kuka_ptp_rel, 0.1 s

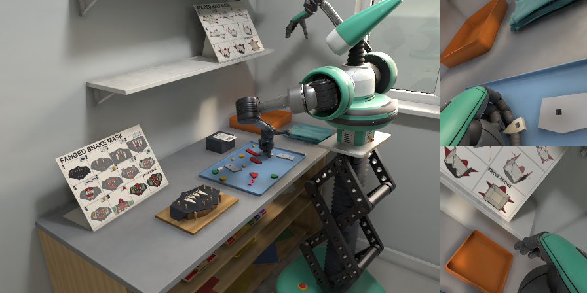R joints 106 53 -53 80 -104 104 -164, 509 -334 570, 0 0 -100, 99 10 0, 96, tips 15 -12 123, 21 106 124, 4 106 125, -13 107 122, -28 104 102. L joints 76 30 -115 96 37 -29 50, 425 -11 0, 0 -1 -100, -65 76 -1, 6, tips 17 -31 107, 18 -61 108, 7 -44 74, -10 -41 66, -21 -40 59. Torso joints 351. Base. Camera -637 1414 827, 65 -65 -40, -71 -70 -2

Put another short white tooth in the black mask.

L: PTP_REL {A1 0.64, A2 0.29, A3 -0.01, A4 0.59, A5 0.65, A6 -0.23, A7 -0.29}
L: GRIP(2.5)
L: SET_thumb({thumb_x 1.0, thumb_y -5.0, thumb_z -1.6})
L: SET_index({index_x 1.0, index_y 3.9, index_z -1.6})
L: SET_middle({middle_x 0.0, middle_y 0.0, middle_z -2.1})
L: SET_ring({ring_x 0.0, ring_y 0.0, ring_z -2.0})
L: SET_little({little_x -0.4, little_y 0.1, little_z -1.1})
